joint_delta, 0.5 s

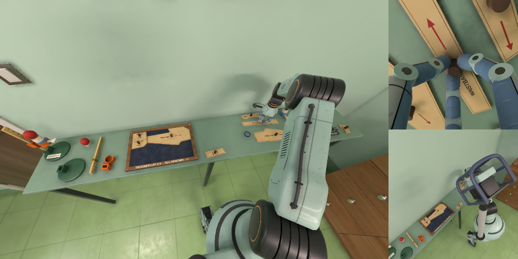R joints 34 55 69 5 50 23, 511 -352 23, 1 0 -100, 50 -86 0, 12, tips 0 -13 148, 13 7 148, -13 7 148. Torso joints 292. Base. Camera 42 198 713, 57 -10 -82, -17 -98 0

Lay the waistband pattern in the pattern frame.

R500491503500507500488t500506496i492496495m508496495
